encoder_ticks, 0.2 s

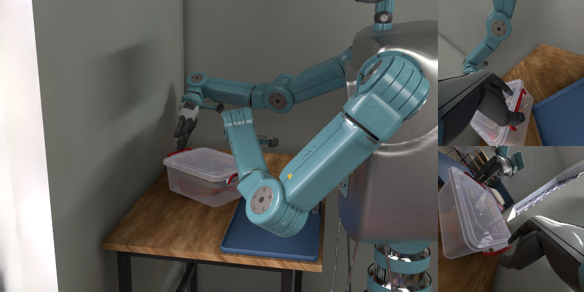R joints 63 23 -6 40 78 -98 -103, 606 -267 106, 19 35 -92, -7 94 35, 20, tips 15 22 124, 16 71 126, 6 43 74. L joints 46 8 -57 105 49 -64 -12, 402 -128 104, 4 -26 -97, -17 95 -26, 31, tips 15 -15 124, 15 -78 125, 6 -44 74. Torso joints 252. Base. Camera 192 1244 598, 19 -94 -30, -98 -20 1
2769,2314,1978,2503,2930,934,872,20,15,22,124,16,71,126,6,43,74,2577,2141,1402,3239,2606,1320,1908,31,15,-15,124,15,-78,125,6,-44,74,252,0,0,2048

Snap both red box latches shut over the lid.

2785,2314,1968,2484,2926,921,838,13,15,29,122,16,63,124,6,43,74,2589,2124,1391,3231,2574,1286,1945,31,15,-15,124,15,-79,125,6,-44,74,252,0,0,2048
